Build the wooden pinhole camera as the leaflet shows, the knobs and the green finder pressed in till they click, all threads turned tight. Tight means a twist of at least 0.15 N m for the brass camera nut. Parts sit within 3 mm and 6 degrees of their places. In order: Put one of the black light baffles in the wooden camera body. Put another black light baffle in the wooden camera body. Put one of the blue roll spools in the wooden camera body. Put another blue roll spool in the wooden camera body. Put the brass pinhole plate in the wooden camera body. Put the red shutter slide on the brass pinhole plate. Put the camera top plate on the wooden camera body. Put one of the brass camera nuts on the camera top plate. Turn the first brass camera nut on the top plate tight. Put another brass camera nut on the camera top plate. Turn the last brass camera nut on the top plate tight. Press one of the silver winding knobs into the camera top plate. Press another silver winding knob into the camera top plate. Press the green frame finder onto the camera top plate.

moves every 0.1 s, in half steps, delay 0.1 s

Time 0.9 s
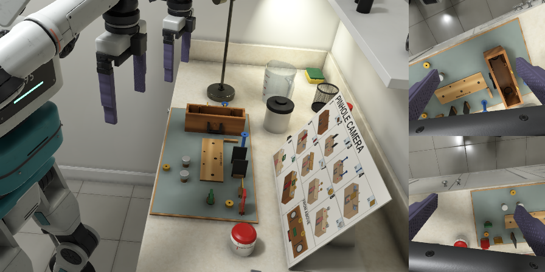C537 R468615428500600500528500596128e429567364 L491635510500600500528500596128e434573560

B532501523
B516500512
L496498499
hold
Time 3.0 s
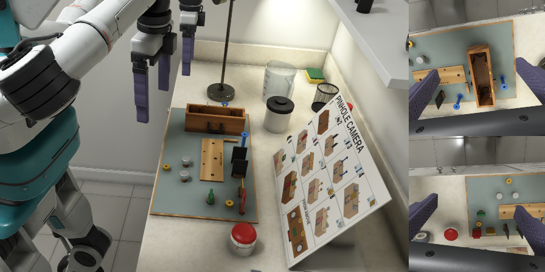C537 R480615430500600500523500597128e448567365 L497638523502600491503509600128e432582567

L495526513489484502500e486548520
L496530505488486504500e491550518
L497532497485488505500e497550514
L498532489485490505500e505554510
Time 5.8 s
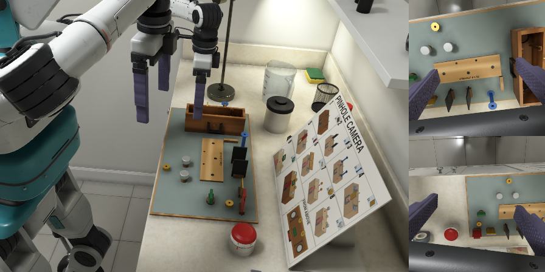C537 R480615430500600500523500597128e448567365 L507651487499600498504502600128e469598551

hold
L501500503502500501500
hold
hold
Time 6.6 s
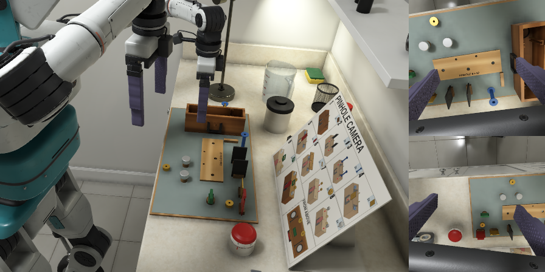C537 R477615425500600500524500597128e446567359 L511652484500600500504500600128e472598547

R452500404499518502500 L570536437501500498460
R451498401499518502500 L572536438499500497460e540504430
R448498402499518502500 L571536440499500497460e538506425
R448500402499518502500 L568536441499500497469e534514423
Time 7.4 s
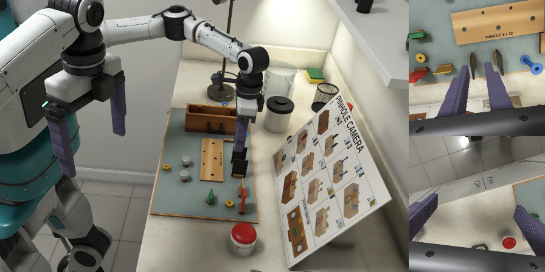C537 R455615382501600501549499587128e417573320 L538669460499600500504500600026e489603515

R487500473 L511538494
L505536498
L500534500
L500530500
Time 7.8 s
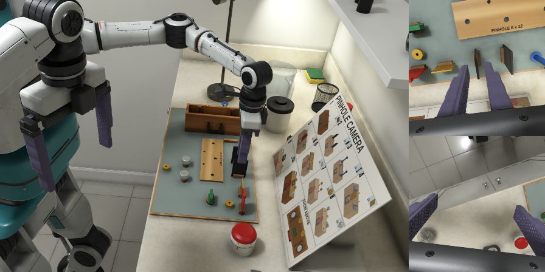C537 R453615377500600501550499587128e414575318 L540676458500600500504500600026e489606514

L500518500
hold
R500500500
hold
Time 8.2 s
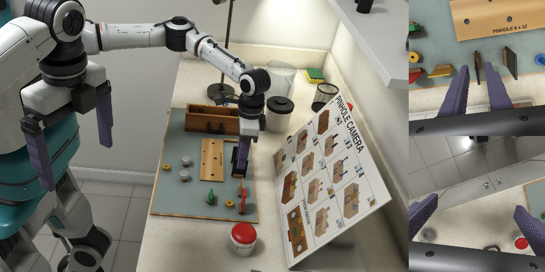C537 R453615377500600500550500587128e414574318 L540680458500600500504500600026e489608514

L500500500500500500474
hold
hold
hold
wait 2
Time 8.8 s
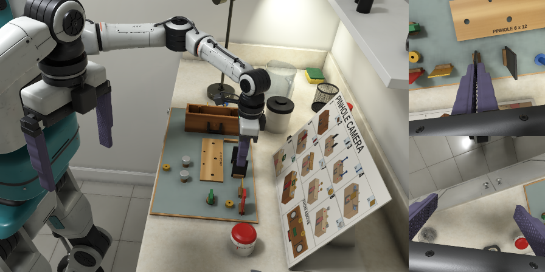C537 R453615377500600500550500587128e414574318 L540680458500600500504500600003e489608514

L500496500
L500474500
L499448504500496500500
L487430523501478498500
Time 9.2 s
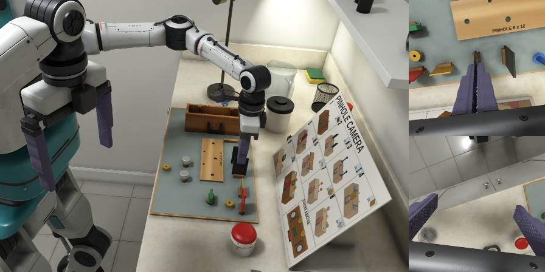C537 R453615377500600500550500587128e414574318 L540676458500600500503500600003e489607514

L475424546500458496500
L465432568500444496500e471462575
L458448580501436498500e466470577
L456468584503430499500e462482575
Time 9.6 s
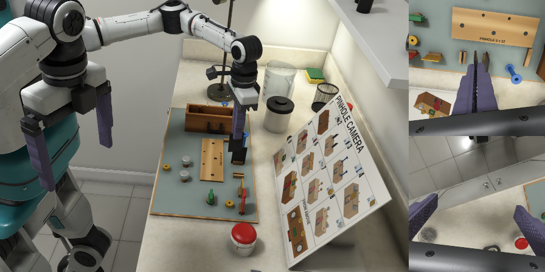C537 R453615377500600500550500587128e414575318 L534661469504600500471501596003e485599525

L454484585503428497500
L454494585503430497500
L456498586503430497500
L455500588504428500500
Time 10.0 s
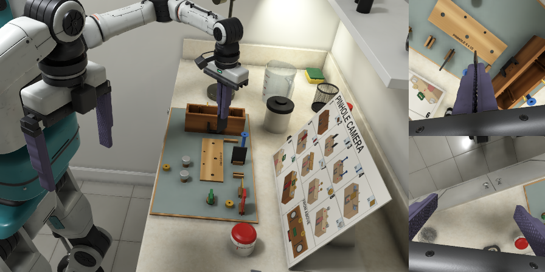C537 R453615377500600500550500587128e414575318 L524658488506600505426501568003e476598542

L452500589504428500500
L449500592506434500500
L450500590506440500500e444508551
L459500572504454500500
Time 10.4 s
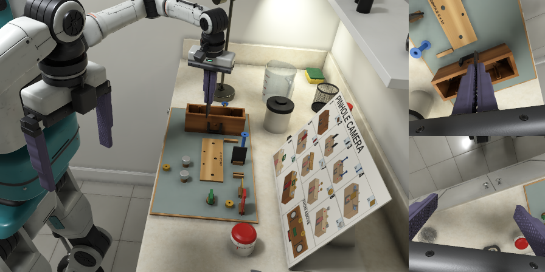C537 R453615377500600500550500587128e414575318 L514658507503599510403500523003e464600555

L471500551502472501500
L485500526502486501500
L497500507
hold
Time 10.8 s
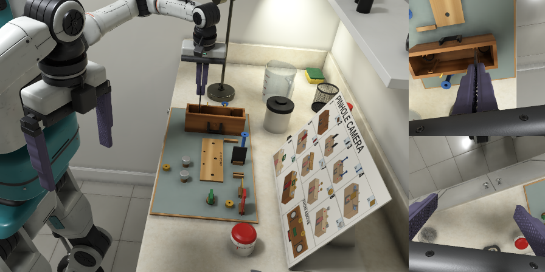C537 R453615377500600500550500587128e414575318 L508658517501599512400501503003e456602562

hold
L500512500
L500522500
L500520500
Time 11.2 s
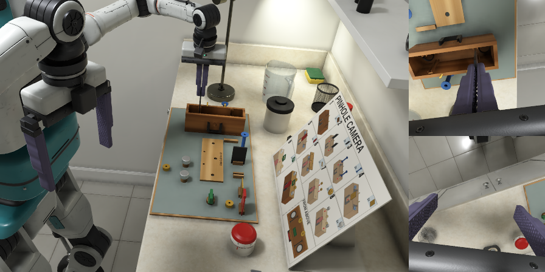C537 R453615377500600500550500587128e414575318 L508659517501599512400500504003e456602562

L500512500
L501506498
L501504496
L501506498493500502500
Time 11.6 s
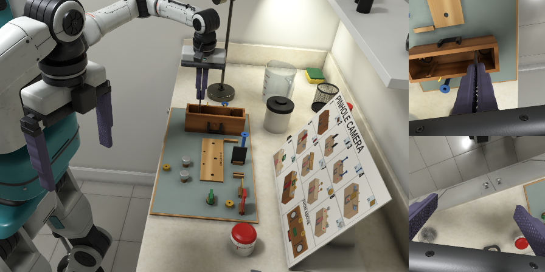C537 R453615377500600500550500587128e414575318 L509662516501599512400500504003e456603562

L500508504487500501500
L499510508483500500500
L502510507485500500500
L500506504491500501500
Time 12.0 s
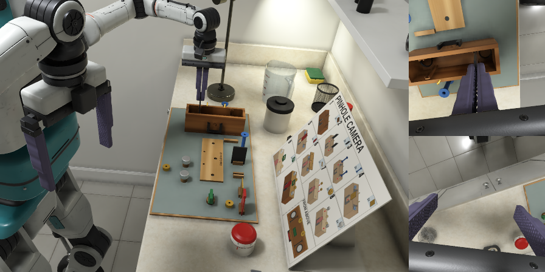C537 R453615377500600500550500587128e414575318 L508664517500600502400500504003e453605564

hold
hold
hold
hold
L500514500
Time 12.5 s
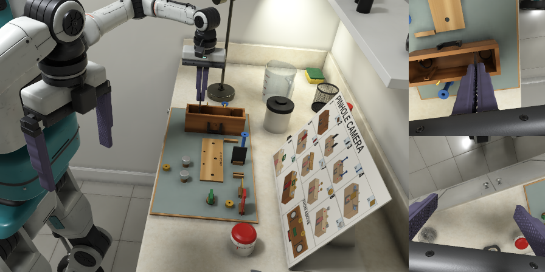C537 R453615377500600500550500587128e414575318 L509664518500600500400500504003e451605566

L500528500
L500538500
L500544500
L500542500
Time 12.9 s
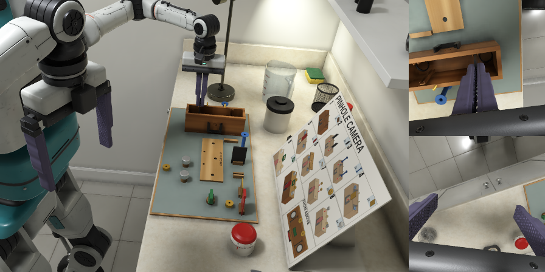C537 R453615377500600500550500587128e414575318 L509670518500600500400500504003e451607566

L500538500
L499528502
L500518500500502500510
L500510500
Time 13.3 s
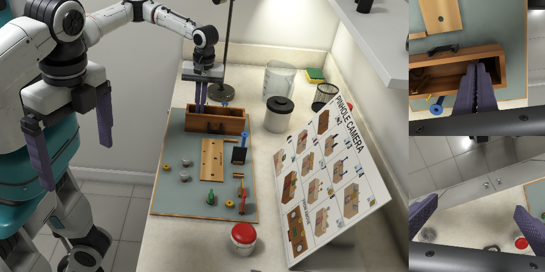C537 R453615377500600500550500587128e414575318 L509678518500600500400500504003e451608566

hold
L500500500
hold
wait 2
L500474500
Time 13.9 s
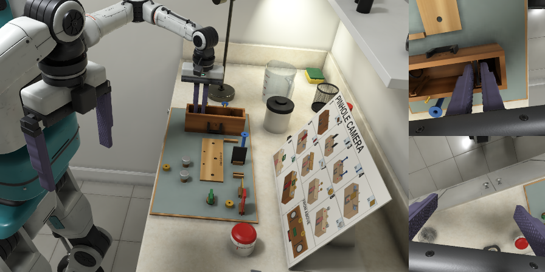C537 R453615377500600500550500587128e414575318 L509679518500600500400500504013e451609566

L504450495500504500500
L521450468500528500500e531478480
L542466441500556500513e558472461
L550482432500570500500
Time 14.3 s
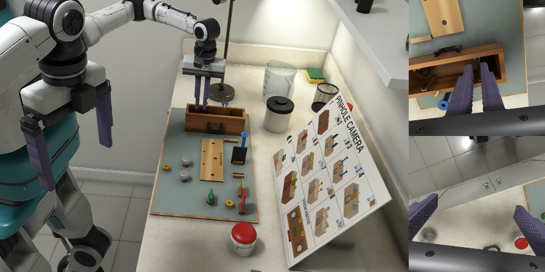C537 R453615377500600500550500587128e414574318 L510671515500600500401500513013e453606564

L547492435500572500500
L543496439500572500500
L540498442500572500500
L540498441500574500500
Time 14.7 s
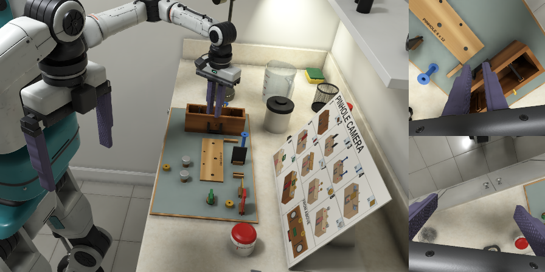C537 R453615377500600500550500587128e414575318 L522668499499600500426499567026e470602551

L542498441499574497500e541492450
L543498439499572497500e542490443
L544496438500570500500e543494435
L544502438500564500500e538500435
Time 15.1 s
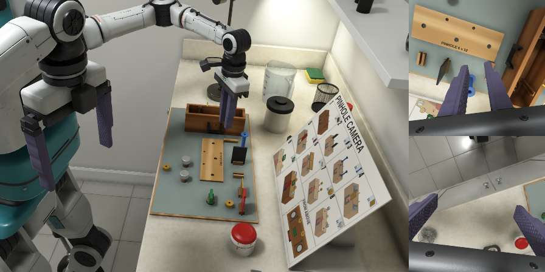C537 R453615377500600500550500587128e414574318 L530667488500600500465500594026e477601541

L542508443499552497500
L533520455499532497500
L526528465
L514534480501502498500
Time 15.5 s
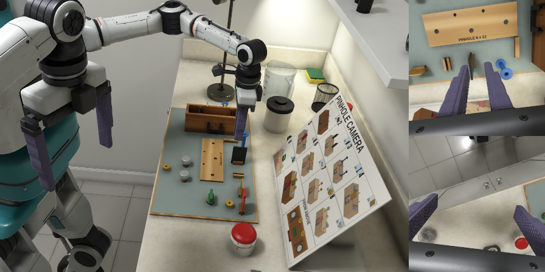C537 R453615377500600500550500587128e414575318 L538669476500600500503500600026e484602528

L505536493
L500538500
L501534503
L500520500
